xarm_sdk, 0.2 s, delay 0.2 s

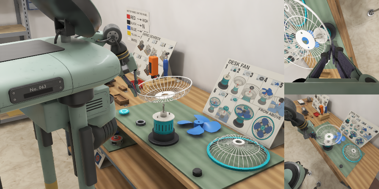R 493 118 240, 30 -15 -94, -77 54 -33, 3. Base. Camera -253 -829 704, 59 72 -37, 77 -64 -2
arm.set_servo_cartesian([492.6, 117.7, 239.6, -160.5, 3.0, -124.0])
arm.set_gripper_position(19)
base.move(0.0, 0.0, 0.0)

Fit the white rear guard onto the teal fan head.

arm.set_servo_cartesian([497.4, 123.0, 240.1, -160.9, 3.2, -127.6])
arm.set_gripper_position(2)
base.move(0.0, 0.2, 0.0)
